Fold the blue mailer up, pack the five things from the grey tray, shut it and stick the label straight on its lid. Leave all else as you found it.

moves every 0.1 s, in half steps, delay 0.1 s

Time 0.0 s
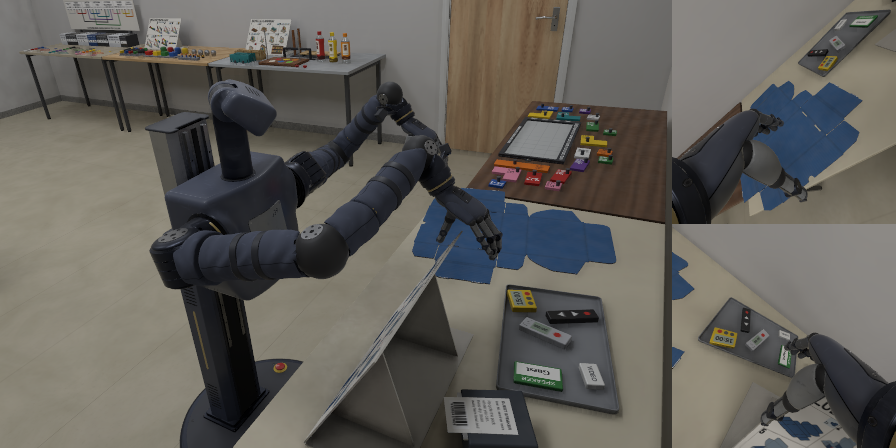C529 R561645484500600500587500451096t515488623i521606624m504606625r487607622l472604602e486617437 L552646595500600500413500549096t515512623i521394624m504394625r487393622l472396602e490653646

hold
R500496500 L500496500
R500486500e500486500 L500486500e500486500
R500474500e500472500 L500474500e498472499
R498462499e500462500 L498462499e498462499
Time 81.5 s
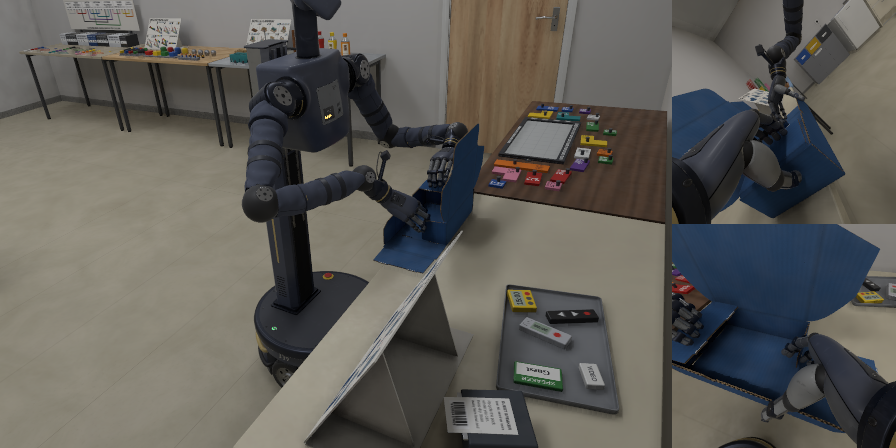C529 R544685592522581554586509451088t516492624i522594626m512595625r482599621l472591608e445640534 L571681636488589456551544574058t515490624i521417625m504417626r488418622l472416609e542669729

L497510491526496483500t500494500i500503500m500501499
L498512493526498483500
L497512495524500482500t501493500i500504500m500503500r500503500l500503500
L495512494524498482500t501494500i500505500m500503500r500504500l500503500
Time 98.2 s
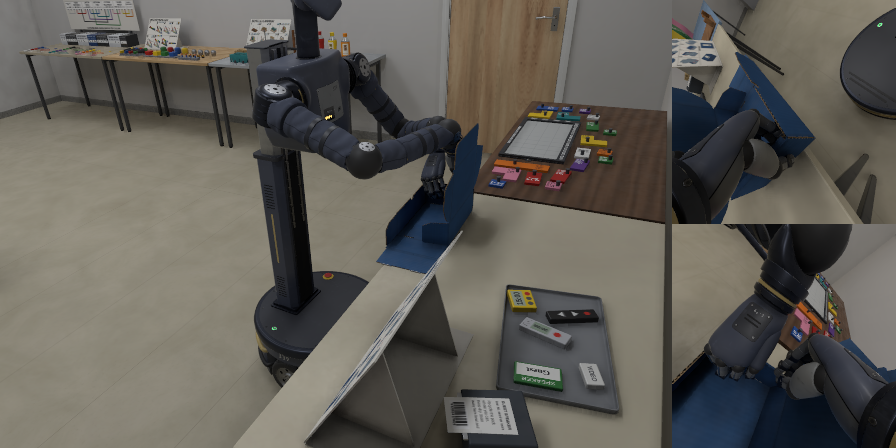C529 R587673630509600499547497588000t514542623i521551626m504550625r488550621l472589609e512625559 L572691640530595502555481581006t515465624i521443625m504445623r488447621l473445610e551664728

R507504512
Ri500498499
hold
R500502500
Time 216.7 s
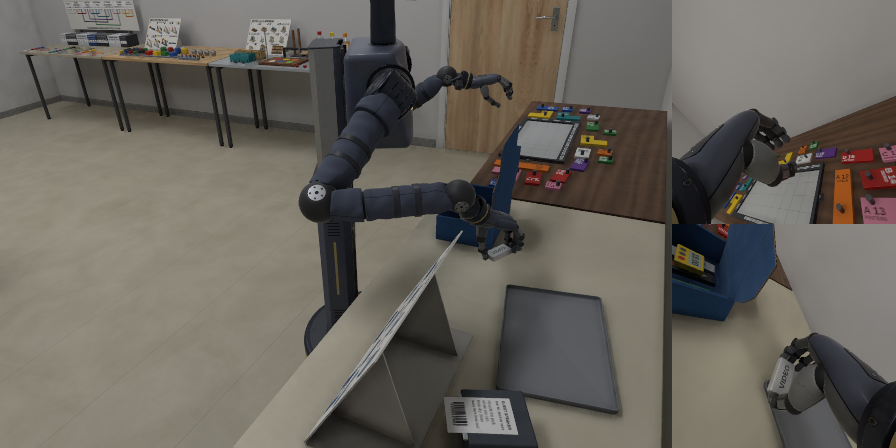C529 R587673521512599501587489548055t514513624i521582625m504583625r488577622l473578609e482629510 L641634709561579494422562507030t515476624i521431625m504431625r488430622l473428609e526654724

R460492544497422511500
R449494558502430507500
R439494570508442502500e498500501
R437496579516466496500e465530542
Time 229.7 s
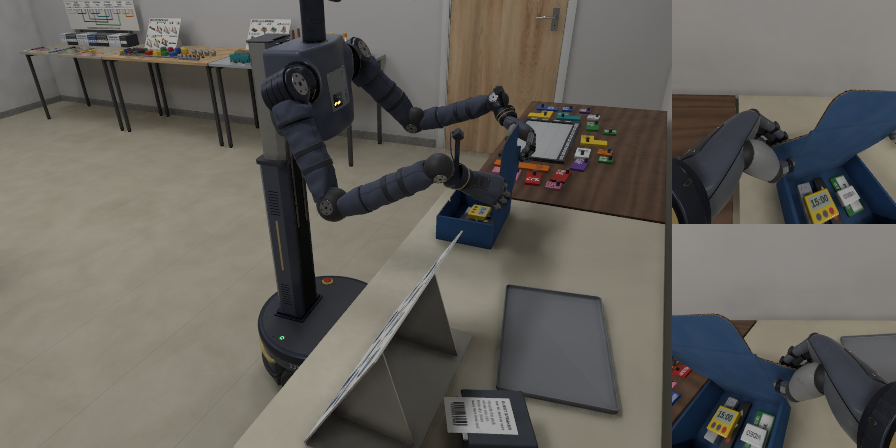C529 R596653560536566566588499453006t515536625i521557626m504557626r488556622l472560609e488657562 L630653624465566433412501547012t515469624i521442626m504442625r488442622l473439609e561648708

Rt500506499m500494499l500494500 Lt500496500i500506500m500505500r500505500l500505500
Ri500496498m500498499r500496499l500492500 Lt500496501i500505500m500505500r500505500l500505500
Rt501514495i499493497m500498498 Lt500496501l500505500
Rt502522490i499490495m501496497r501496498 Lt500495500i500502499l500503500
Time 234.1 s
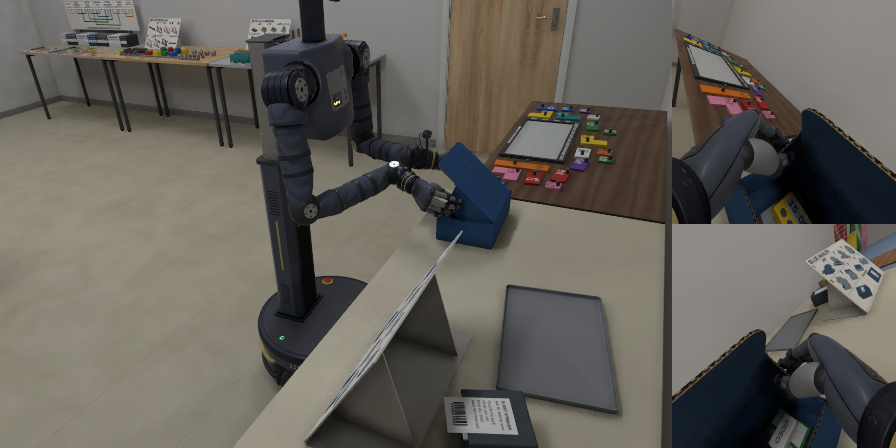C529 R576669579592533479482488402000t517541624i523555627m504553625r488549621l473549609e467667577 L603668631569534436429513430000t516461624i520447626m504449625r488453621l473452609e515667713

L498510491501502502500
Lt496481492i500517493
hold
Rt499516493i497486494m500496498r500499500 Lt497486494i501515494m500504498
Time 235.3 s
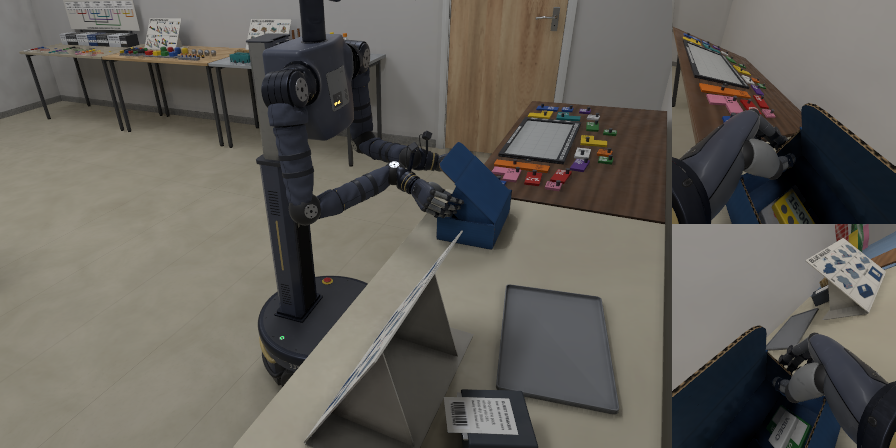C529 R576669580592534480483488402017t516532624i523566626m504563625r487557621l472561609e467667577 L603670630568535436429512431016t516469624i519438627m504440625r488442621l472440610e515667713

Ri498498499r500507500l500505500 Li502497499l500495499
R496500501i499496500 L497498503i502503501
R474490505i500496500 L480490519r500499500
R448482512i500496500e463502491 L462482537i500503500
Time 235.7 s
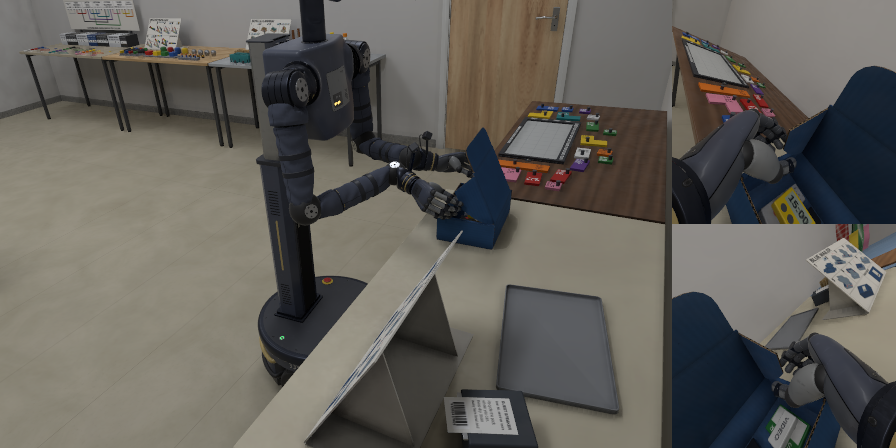C529 R575669580592534480483488402023t515529624i521568625m504566625r487566621l472568609e465667577 L602669630568535436429512431023t515471624i521432625m504434625r488435622l473433609e513667715

R437476515e457500489 L453476544i500502500
R440478511498498501500t500494500i500505500m500505500r500505500l500505500e456498487 L456476541503502497500t500502500i500499500m500499500r500498500l500498500
R463486497486484506500t500486500i500514500m500513500r500512501l501511500 L478476531516512490500i500499500
R485496481472470508500t500479500i500522500m500519500r500518501l499520500 L501476519530524482500
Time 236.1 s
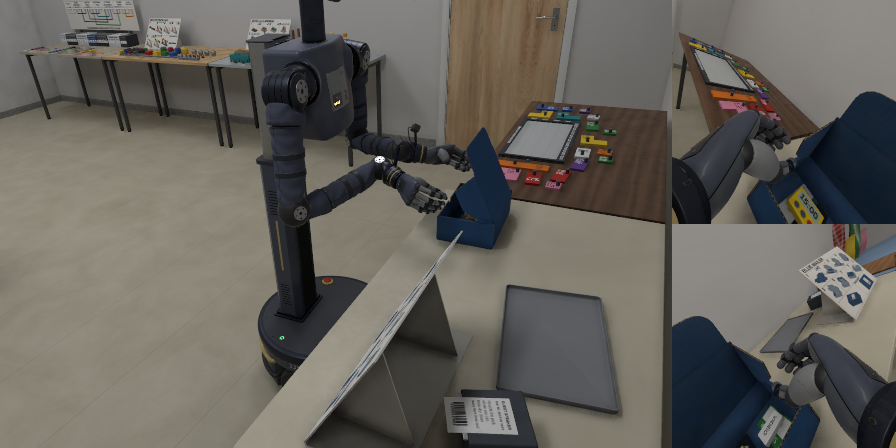C529 R563665582592535481485485402027t515526624i521568625m504569625r487569621l472571609e456666572 L593664639567535435428515433024t515472624i521434625m504434625r488433622l473431609e509664726

R495502474467462511500t500475500i500525500m500523500r500523500l500520499 L512476514540530479500e553464572
R497502474467462513500t500480500i500518500m500519500r500520499l500515497 L511474512540530477500e560456572
R495500475467462513500i500510500 L509474513540530477500
R495498475467462511500l500506498 L511476514540530479500
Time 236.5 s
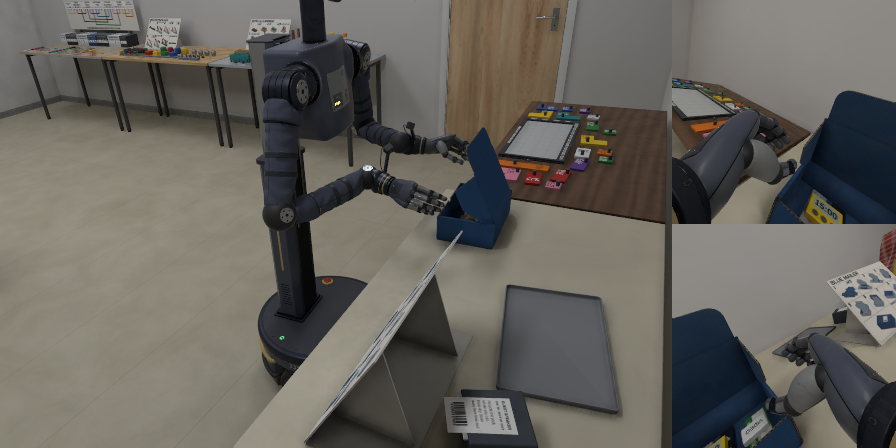C529 R562665578591541497514462409081t515499624i521595625m504595625r487595622l472594607e449657552 L594659642560544433420544458025t515473624i521433625m504434626r488433622l473431609e520655741

R495500475467462511500r500502500 L511474514540530479500
R497498474467462513500 L509472513540530479500
R497498474467460513500e488424423 L509470511538530478500e561424556
R497498476467460511500e490422430 L509470511540530479500
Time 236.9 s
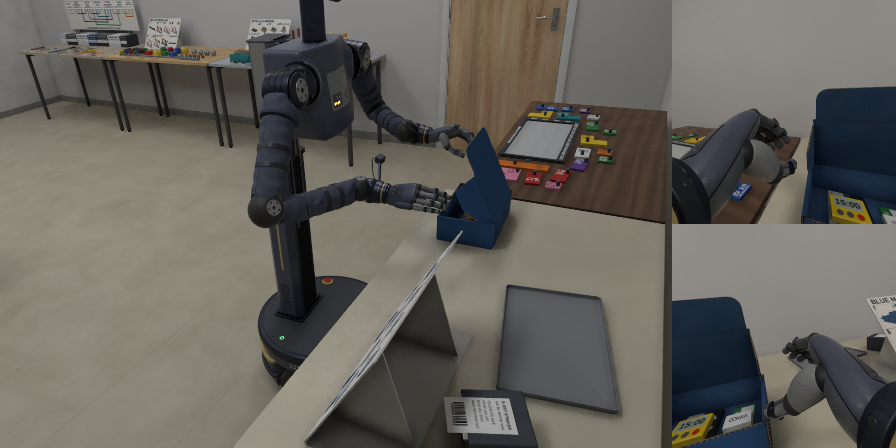C529 R560665573587549510539446426086t515496624i521597626m504597625r487598621l472598605e445646540 L596654645553554435423563489025t515473624i521433625m504434626r488433622l473431609e529645751

R497500476467462511500 L510468507539530480500
R499500477467462513500 L510462503539530482500
R503500476468460516500 L507452496541532483500
R507500475472460517500 L506442487539532489500
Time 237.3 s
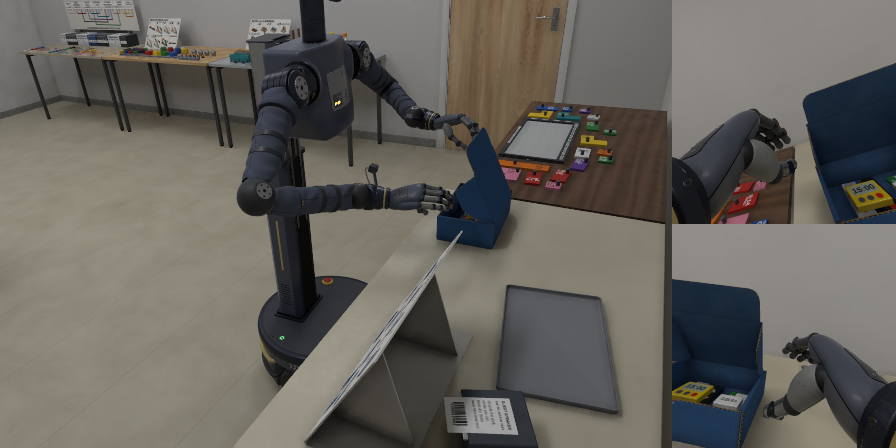C529 R560665568575563521565435461086t515496624i521597626m504597625r487598621l472598605e443627525 L598646647548567442437571530025t515473624i521433625m504434626r488433622l473431609e546622761

R514502473478460518500 L503430470529522500500
R520506475483462522500 L498422451518512510500
R530508478493470525500 L495428448510506516500
R538508484503480524500 L493440454506502516500
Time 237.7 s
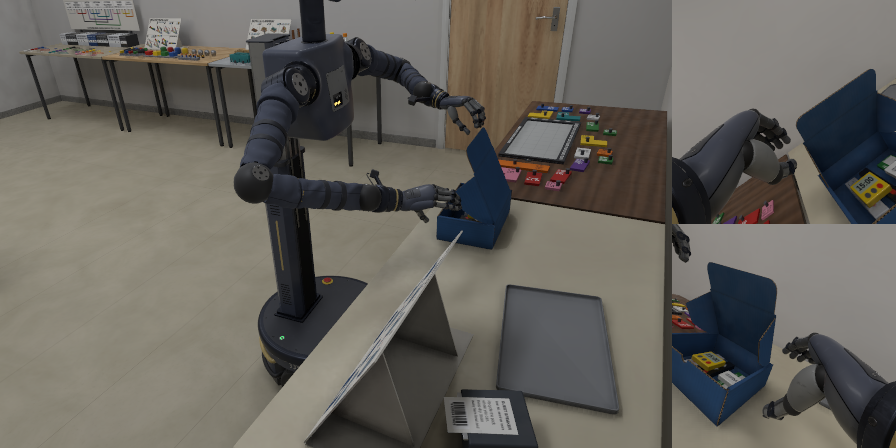C529 R563667563557577530582443493086t515496624i521597626m504597625r487598621l472598605e449616519 L598631639539577450442563552025t515473624i521433625m504433626r488432622l473430609e559614756

R543508488508484523500 L494448458504500516500
R547510489511484526500 L489456453502500515500
R553512484514486529500 L481464444500498513500e553516422
R556514481514488531500 L475470436498494512500e552520409
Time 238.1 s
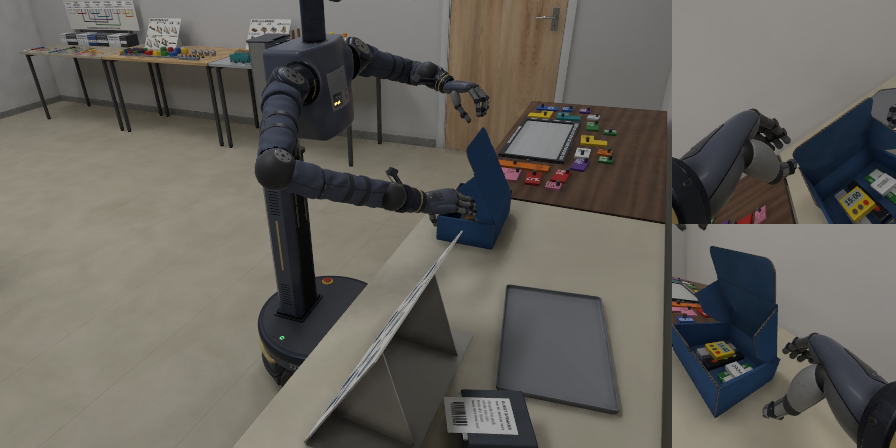C529 R570669561539583540590457500086t515496624i521597626m504597625r487598621l472598605e462609515 L596622631530582452436555554025t515473624i521433625m504433626r488432622l473430609e567615746

R565518480516486536500 L464484426497492510500
R573520480520482539500 L451504419494490505500
R576528489518482539500 L444516414493490502500
R572538505516486536500 L442522414493490502500e505550372
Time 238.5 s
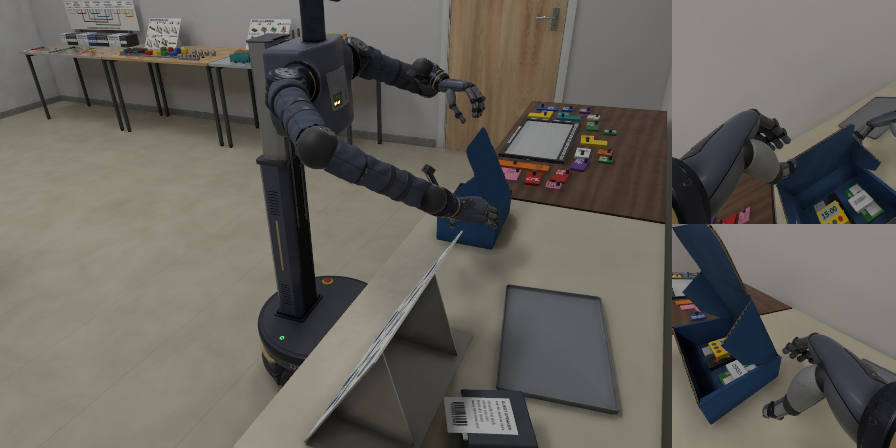C529 R585674557507582556599485508086t515496624i521597626m504597625r487598621l472598605e495599521 L586619612528583451429552548025t515473624i521433625m504433626r488432622l473430609e577626716

R558548530511490526500 L442522414493488502500e496542375
R538556553 L442522414494488500500e483538376
R517544549 L454516436496492501500e481528411
R504520522 L477506472
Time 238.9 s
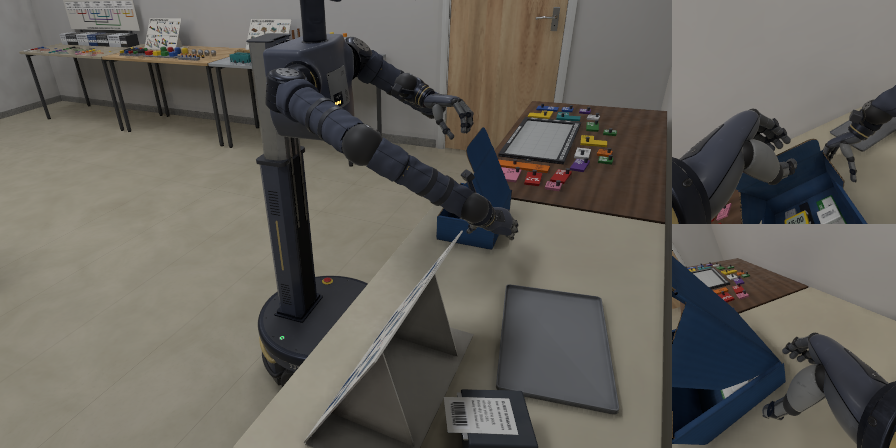C529 R596685566491578562599500515086t515496624i521597626m504597625r487598621l472598605e510607532 L574624594531581450425553540025t515473624i521433625m504433626r488432622l473430609e575634691

hold
hold
L501500502
hold
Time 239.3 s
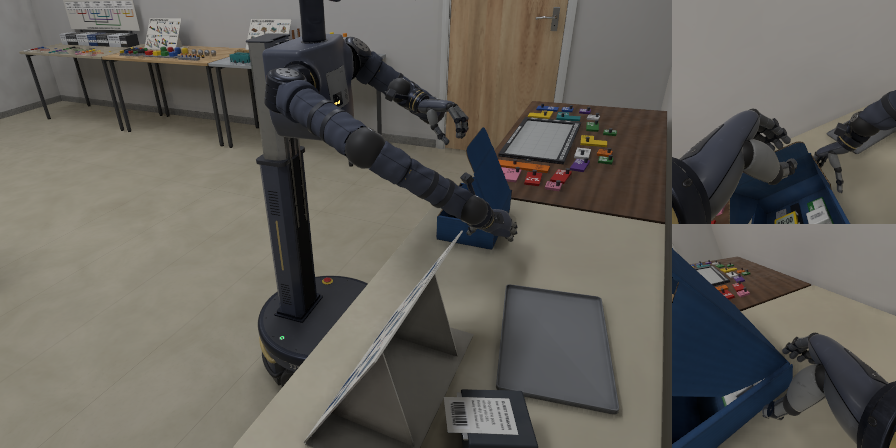C529 R596686567492578562599500514086t515496624i521597626m504597625r487598621l472598605e510607532 L573624592531581450424553539025t515473624i521433625m504433626r488432622l473430609e574635690

hold
R499498498
hold
R500500500
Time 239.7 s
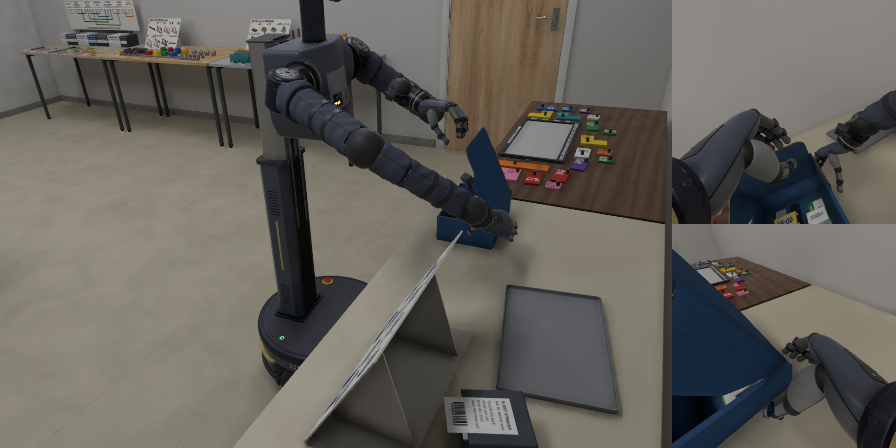C529 R596686566492578562599500514086t515496624i521597626m504597625r487598621l472598605e510607532 L573624592531581450424553539025t515473624i521433625m504433626r488432622l473430609e574635690

hold
hold
R497500510 L519500491504500507500
R493500517 L539500482506500514500
R492500519 L542508479507500512500
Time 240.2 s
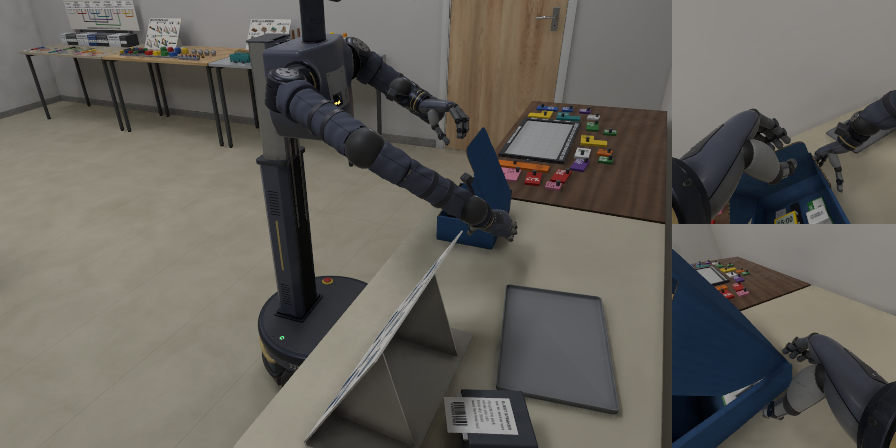C529 R595686568492578562599500514086t515496624i521597626m504597625r487598621l472598605e510606532 L576624591528583451423549540025t515473624i521433625m504433626r488432622l473430609e575633689

R495500517 L535522481505500510500
R497498511 L527534485
L522538490e497508511
L514532494e498506512
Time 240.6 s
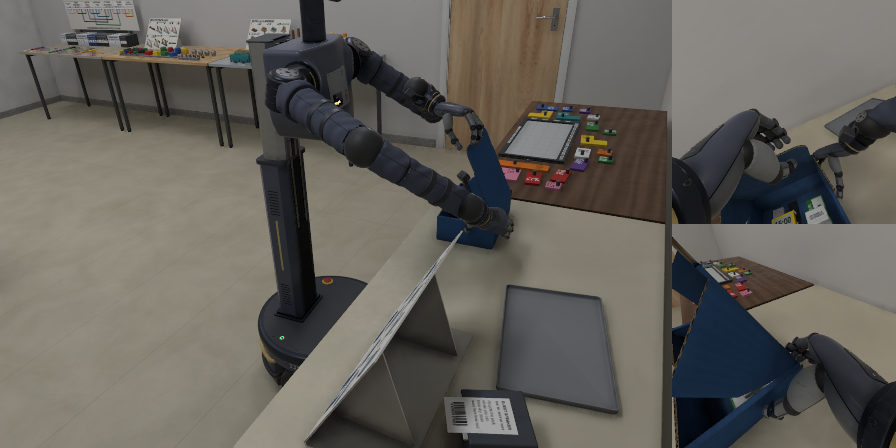C529 R594686571492578561599500514086t515496624i521598625m504597625r487598621l472598605e509606531 L583630587522586454420543541025t515473624i521433625m504433626r488432622l473430609e575634690

L509520497
hold
L500502500
hold
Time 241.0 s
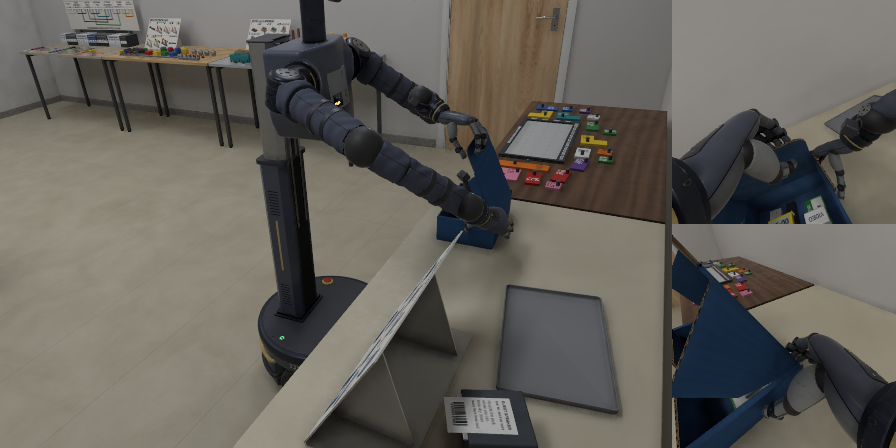C529 R594686571492578562599500514086t515496624i521598625m504597625r487598621l472598605e509606531 L585634586523586454420543541025t515473624i521433625m504433626r488432622l473430609e574635691

Lt500495500i500505500m500506500r500505500l500505500
hold
Ri500499500 Lt500495500i500505500m500506500r500506500l500505500
Lt500496500i500505500m500506500r500506500l500505500
Lt500496500i500505500m500506500r500506500l500505500
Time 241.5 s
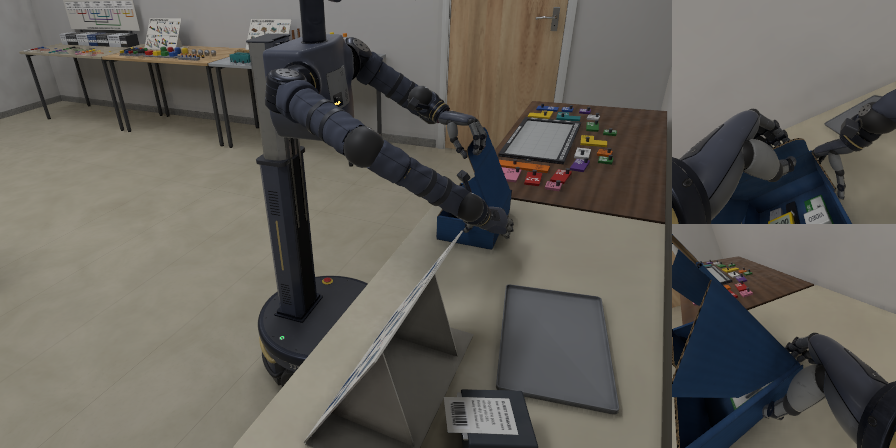C529 R594686571492578562599500514086t515496624i521597625m504597625r487598621l472598605e509606531 L585634586523586454420543541014t515468624i521439625m504440626r488438622l473436609e574635691

Lt500496500i500505500m500506500r500506500l500505500
Lt500496500i500505500m500501499r500506500l500505500
Lt499496500i500505500r500506500l500505500
Lt499496500i500506500r500502499l500505500
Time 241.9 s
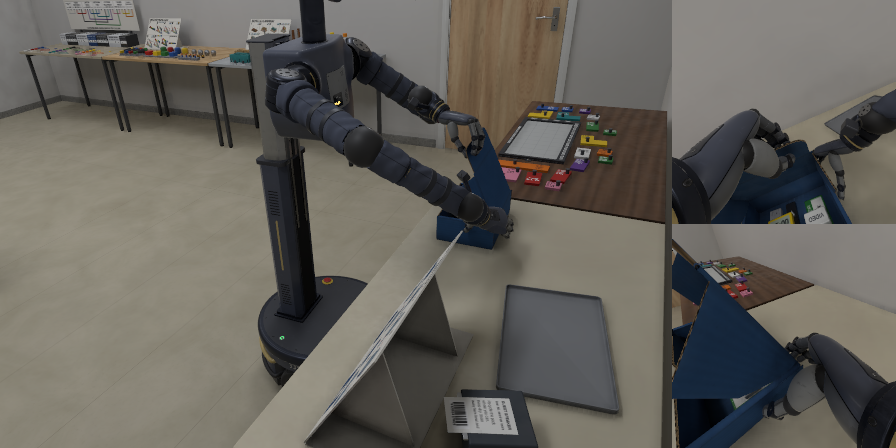C529 R594686571492578562599500514086t515496624i521597625m504597625r487598621l472598605e509606531 L585634586523586454420543541005t516464624i521444626m503445626r488445622l473442609e574635691

Lt500496500r500500499l500504500
Lt501496499i500503499m501501500r500502499l500504500
Lt501488496i499507497m501503499r500502499
Lt502480492i499511495m501505498r500503499
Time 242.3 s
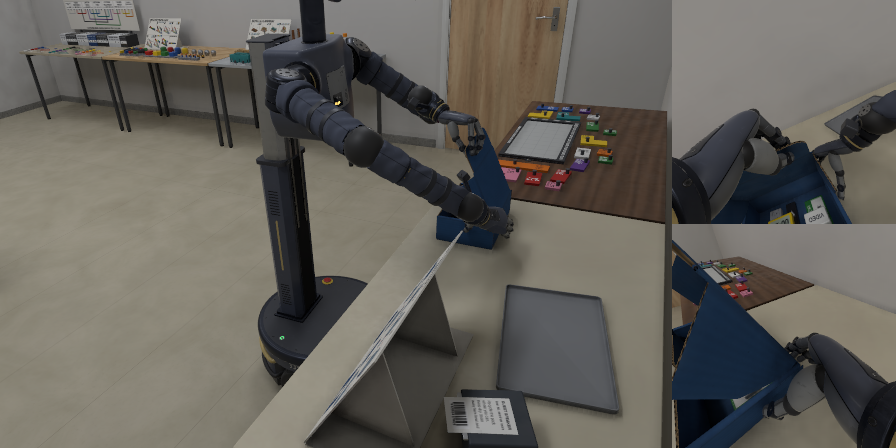C529 R594686571492578562599500514086t515496624i521597625m504597625r487598621l472598605e509606531 L585634586523586454420543541001t515462625i521448626m504444625r487447622l472447609e574635691

Lt503477490i499511495m500505498r500503499
Lt503476490i499512495m500505499
hold
Li498512495r501503499
R499500502 Ll501501500
Ri500501500
Ri500501500
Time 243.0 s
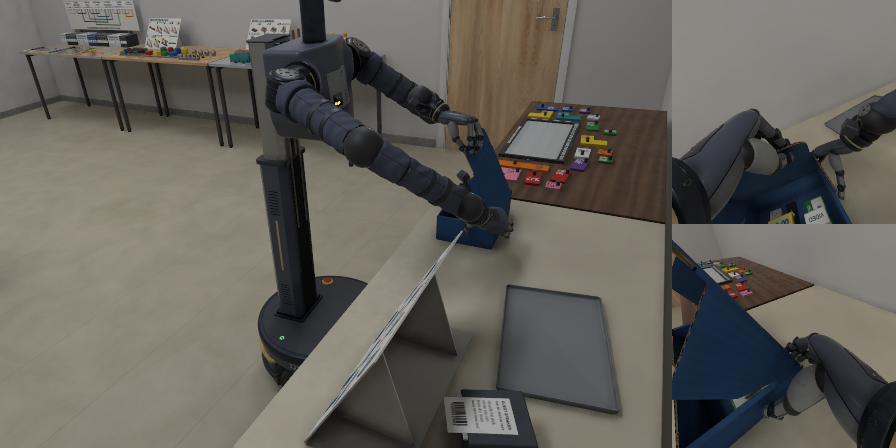C529 R594686571492578562599500514086t515496624i521598625m504597625r487598621l472598605e509606531 L585634586523586454420543541000t515461625i520449626m504448625r488448622l473448610e574635691

Ri501500500
Ri500499500
L499502502
L493506504493498488500
L485510508487498475500
L482514511484500468500
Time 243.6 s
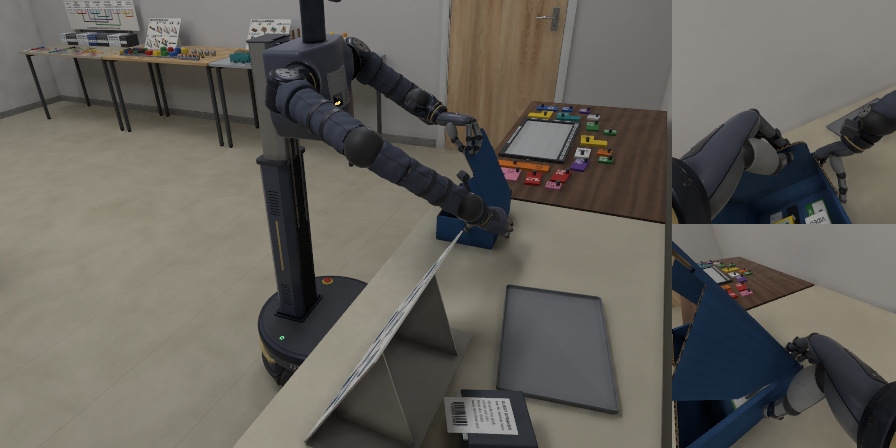C529 R594686571492578562599500514086t515496624i521598625m504597625r487598621l472598605e509606531 L583634587531581450424552538000t515461625i520449626m504448625r488448622l473448610e573637693

L483514509483500468500
L483516509483500468500m500504498r500501500l500502499e476526530
L483518509484500468500e477522529
L484518510484500468500e475524526
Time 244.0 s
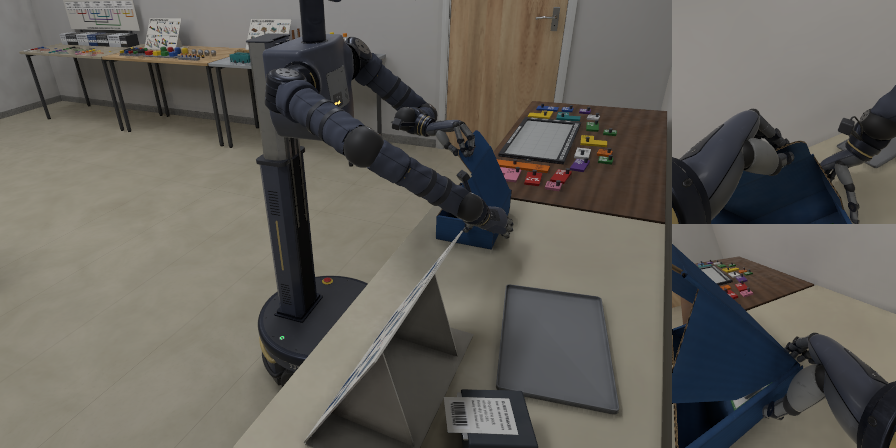C529 R594686571492578562599500514086t515496624i521597625m504597625r487598621l472598605e509606531 L580636589548565441439573531000t515461624i520449626m504448624r488448622l472448609e568643700

L485520508484500468500e474524524
L488522507483500468500e475522520
L488524507483500468500e478520516
L488526507484500468500e482518511
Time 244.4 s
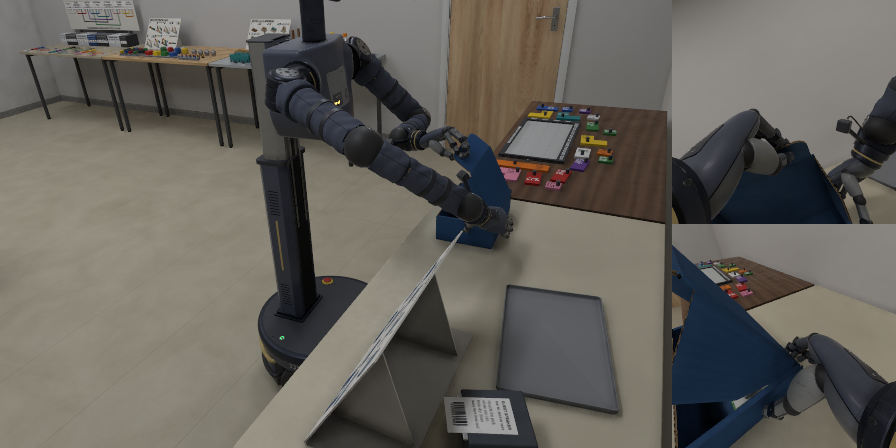C529 R594686571492578562599500514086t515496624i521597625m504597625r487598621l472598605e509606531 L578638590560546435456587522000t515461624i520449626m504448624r488448622l472448609e564646703

L490528505484500468500e484514506
L492534506483500468500e484512499
L492540506483500468500e485512493
L495542503484500468500e490512484
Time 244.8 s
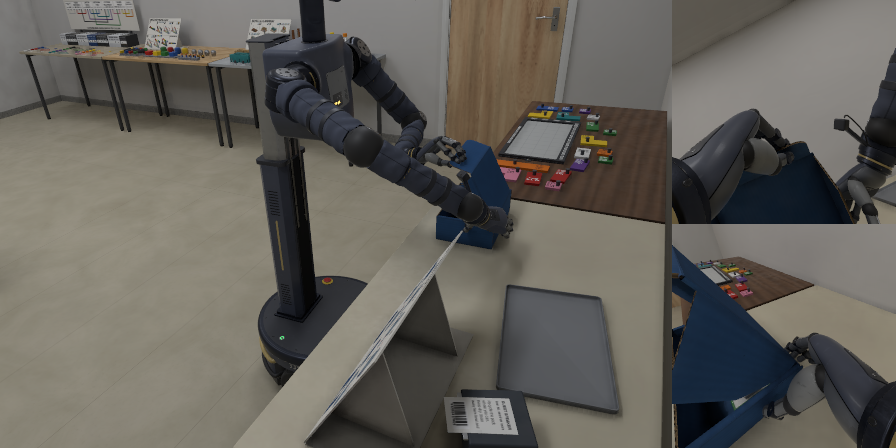C529 R594686571492578562599500514086t515496624i521597625m504597625r487598621l472598605e509606531 L576644591569519430482598509000t515461624i520449626m504448625r487447622l472448609e560650704

L500542500484500468500e492510477
L505540497484500468500t502476490m500505497r500503499
L507538496484500468500
L512538495486500469500
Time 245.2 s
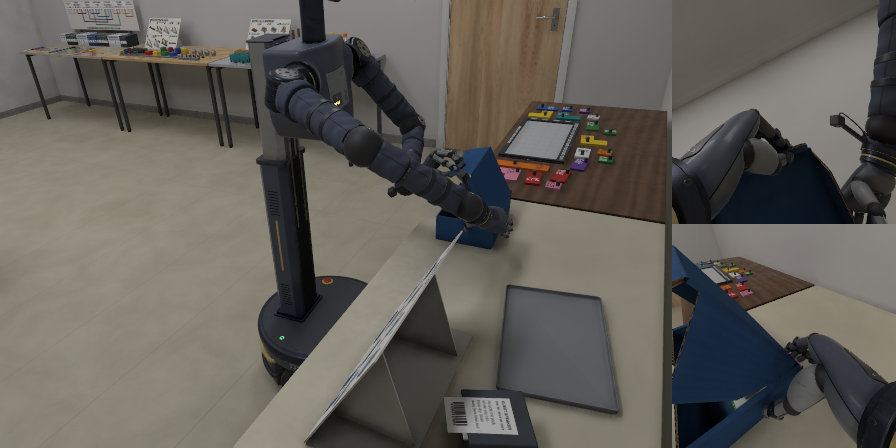C529 R594686571492578561599500514086t515496624i521597625m504597625r487598621l472598605e509606531 L577649590571496430504600498000t514461625i520449626m504447624r487447622l472449609e559651700

L514538494487500473500
L512528495492500485500
hold
hold
